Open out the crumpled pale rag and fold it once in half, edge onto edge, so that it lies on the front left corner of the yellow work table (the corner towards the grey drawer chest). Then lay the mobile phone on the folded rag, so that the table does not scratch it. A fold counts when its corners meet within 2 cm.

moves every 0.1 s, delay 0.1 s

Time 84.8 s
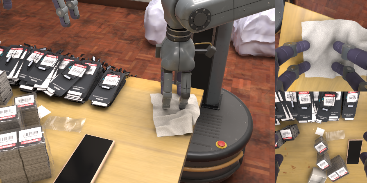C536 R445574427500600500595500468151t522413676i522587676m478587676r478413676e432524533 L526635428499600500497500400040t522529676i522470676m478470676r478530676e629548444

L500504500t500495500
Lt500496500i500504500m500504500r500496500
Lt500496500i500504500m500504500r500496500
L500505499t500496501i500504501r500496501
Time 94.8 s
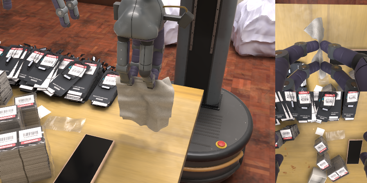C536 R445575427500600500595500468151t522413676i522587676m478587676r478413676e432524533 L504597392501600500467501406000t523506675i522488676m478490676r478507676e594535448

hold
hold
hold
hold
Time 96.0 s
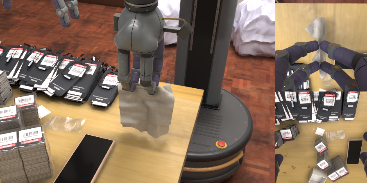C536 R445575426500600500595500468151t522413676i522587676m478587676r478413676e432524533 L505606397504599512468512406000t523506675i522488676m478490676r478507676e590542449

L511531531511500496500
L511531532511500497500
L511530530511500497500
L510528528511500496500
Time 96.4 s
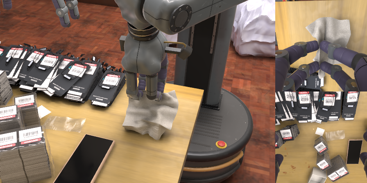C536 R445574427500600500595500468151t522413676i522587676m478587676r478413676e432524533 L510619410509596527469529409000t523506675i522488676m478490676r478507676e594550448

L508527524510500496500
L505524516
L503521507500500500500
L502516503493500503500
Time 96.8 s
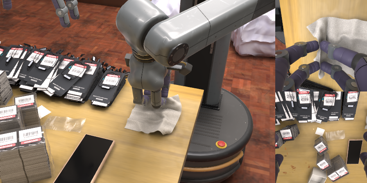C536 R445575427500600500595500468151t522413676i522587676m478587676r478413676e432524533 L513630419514592537470539413000t523506675i522488676m478490676r478507676e596556448

L501511503487500505500
L502506505482500506500
L502502506478500507500
L503502507476500508500e537482494
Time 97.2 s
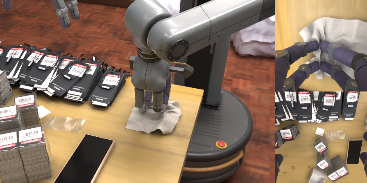C536 R445575427500600500595500468151t522413676i522587676m478587676r478413676e432524533 L514635420506599516468517407000t523506675i522488676m478490676r478507676e610553445

L503503507477500508500
L502503507481500507500
L501504505486500505500
L501504503492501502500
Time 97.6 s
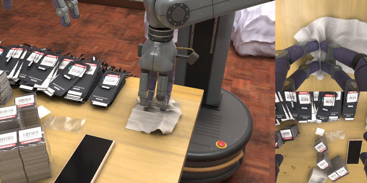C536 R445574427500600500595500468151t522413676i522587676m478587676r478413676e432524533 L514635422494599484469483407000t523506675i522488675m478490676r478508676e622547444

hold
L500504500500500499500
hold
Li500544471
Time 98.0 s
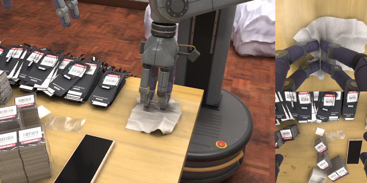C536 R445574427500600500595500468151t522413676i522587676m478587676r478413676e432524533 L514635422493598479468478408000t523506675i522488675m478490676r478508676e622546444

L501504504t499478486i500535479m500535478r500464477
L503504508t499500495i500510493m500509492r500492492
L504504511t500520500i500486500m500484499r500517499
L504503511t500524501i500480501m500478500r500524500
L504501511t500523502i500477503m500475502r500526502
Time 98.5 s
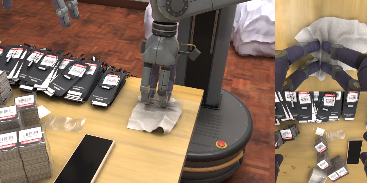C536 R445575427500600500595500468151t522413676i522587676m478587676r478413676e432524533 L515636426493598479468478408011t522517674i522487673m478487673r478514674e623546444

L504502512t500509501i500479503m500478503r500513501
L504504512i500483503m500482503r500503501
L504505511t500498501i500485503m500485503
L504506507t500499500i500487503m500487503
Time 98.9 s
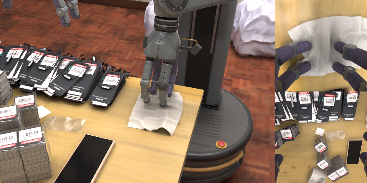C536 R445574427500600500595500468151t522413676i522587676m478587676r478413676e432524533 L517634430493598480468478408041t522532676i522471674m478470674r478532676e625545444

Li500488503m500488503r500499500
L502507501
Li500489503m500489503
L500500499500500500500m500490504
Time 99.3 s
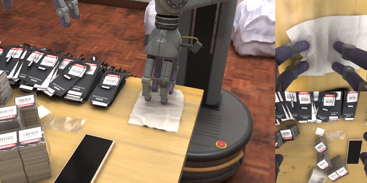C536 R445574427500600500595500468151t522413676i522587676m478587676r478413676e432524533 L517634431493598480468479408043t522531676i522469675m478468675r478531676e625545444

L501498499502500498500i500489504
L501496498506500497500m500494503
L501488491510500496500i500498501m500498501
L500479482512500496500i500505499m500504499
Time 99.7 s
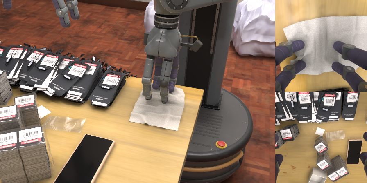C536 R445575427500600500595500468151t522413676i522587676m478587676r478413676e432524533 L518631430496599488468488406053t522531676i522459678m478459679r478531676e624546444

L499480480510500496500i500509498m500509498
L498488483507500497500i500509498m500509498
L499494489504500499500
hold
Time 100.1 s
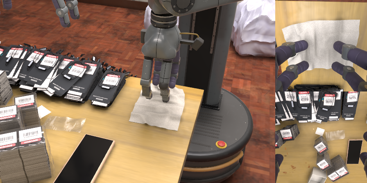C536 R445575426500600500595500468151t522413676i522587676m478587676r478413676e432524533 L517625423501600500467500405043t522531676i522468676m478468676r478531676e620546444

hold
hold
Re501504499 L512503508494500498500
L526505515488499497500
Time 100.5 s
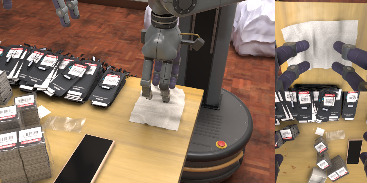C536 R445575426500600500595500468151t522413676i522587676m478587676r478413676e432525533 L519626424502600497468498405043t522531676i522469676m478469676r478531676e622545444

L536507521485499496500
L538508522484499496500
L526514516489500497500
L512516507496500498500
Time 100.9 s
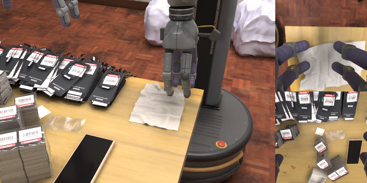C536 R445574427500600500595500468151t522413676i522587676m478587676r478413676e432525533 L534630432505597476468479408043t522531676i522469676m478469676r478531676e633542445

L505513501
L505507500
L510502500
L514501500
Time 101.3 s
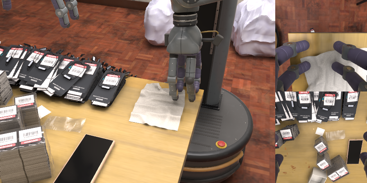C536 R445575427500600500595500468151t522413676i522587676m478587676r478413676e432525533 L536633432506597476468479408043t522531676i522469676m478471676r478531676e635543445

L511499499
L506495497m500498500
L496487496501500500500m500498500
L486481494504499501500m500499500
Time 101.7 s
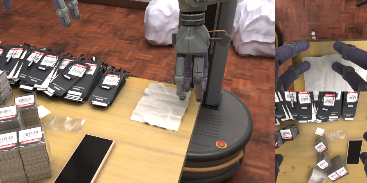C536 R445575426500600500595500468151t522413676i522587676m478587676r478413676e432525533 L539630431506597476468479407043t522531676i522469676m478469676r478531676e638542445

L471481489510498503500
L458485485514498504500
L458490484514498504500
L466493488511498504500
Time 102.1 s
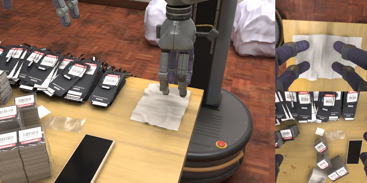C536 R445575426500600500595500468151t522413676i522587676m478587676r478413676e432525533 L523624426503600494471495404043t522531676i522469676m478469676r478531676e626544444

L481495493506499503500
hold
hold
hold
